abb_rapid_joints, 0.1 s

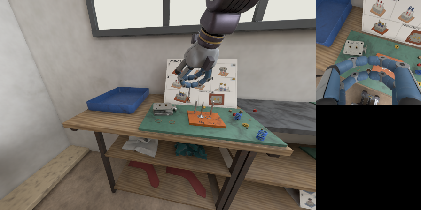R joints -21 -13 104 0 54 91, 729 165 178, 53 20 -82, 34 -94 0, 0, tips 18 -8 130, 18 6 130, -18 8 131, -18 -8 131. Torso joints 55. Base. Camera 314 207 261, 90 17 -40, 18 -98 0
MoveAbsJ [-20.9,-12.5,104.4,-0.5,53.7,91.3], vmax, fine, tool0;
g_MoveTo 0.0;
Set_thumb [18.4,-7.5,130.1];
Set_index [18.4,6.0,130.0];
Set_middle [-18.4,7.9,130.7];
Set_ring [-18.4,-7.8,130.7];
Set_torso [54.6];
Set_base [0.0,0.0,0.0];

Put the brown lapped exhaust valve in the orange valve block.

MoveAbsJ [-12.1,-12.0,102.0,5.1,55.8,80.9], vmax, fine, tool0;
Set_thumb [18.4,-6.7,129.5];
Set_index [18.4,4.6,129.1];
Set_middle [-18.4,4.7,128.7];
Set_ring [-18.4,-4.7,128.7];
Set_base [0.1,0.0,0.0];
